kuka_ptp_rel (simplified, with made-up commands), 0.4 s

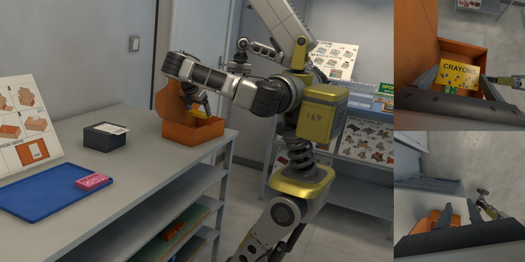R joints 100 64 -84 95 -84 104 -86, 443 -349 191, 0 0 -100, -88 -48 0, 35. L joints 102 15 -110 83 -54 46 141, 470 -82 113, -3 -57 -82, -100 4 1, 94. Torso joints 427. Base. Camera -392 1252 540, 52 -80 -31, -82 -57 10

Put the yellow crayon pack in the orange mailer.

R: PTP_REL {A1 0.01, A2 0.03, A3 0.00, A4 0.06, A5 0.00, A6 0.00, A7 0.02}
L: PTP_REL {A1 -7.99, A2 -8.40, A3 -2.96, A4 -8.02, A5 -2.72, A6 -5.67, A7 -0.87}
L: GRIP(82.0)
